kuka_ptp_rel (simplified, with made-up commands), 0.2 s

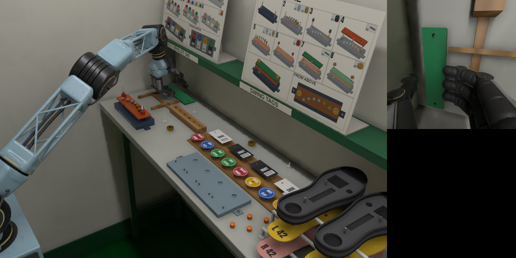R joints -10 56 39 47 -39 76 -138, 910 370 24, 19 -1 -98, -98 4 -19, 57, tips 0 -90 175, 30 -10 161, 0 -10 161, -30 -9 161. Torso joints 257. Base. Camera 68 -1015 783, 50 70 -51, 81 -58 -1

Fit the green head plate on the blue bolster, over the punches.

PTP_REL {A1 0.15, A2 0.15, A3 -0.16, A4 0.82, A5 -0.06, A6 -0.86, A7 0.32}
GRIP(57.8)
